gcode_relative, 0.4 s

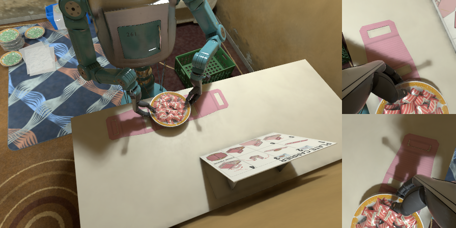R 436 -41 51, 46 73 -50, 0 -56 -83, 13, tips 15 35 124, 21 63 126, 4 64 125. L 436 154 48, 45 -73 -51, 0 -57 82, 11, tips 16 -33 124, 21 -58 125, 4 -59 126. Base. Camera 854 -125 852, -42 19 -89, 32 95 5

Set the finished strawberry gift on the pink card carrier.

T1 G91 G1 X-0.9 Y0.7 Z-6.6 A0.0 B0.0 C0.0 S0.2
T2 G91 G1 X-0.3 Y1.3 Z-6.3 A0.3 B0.0 C-0.1 S0.0
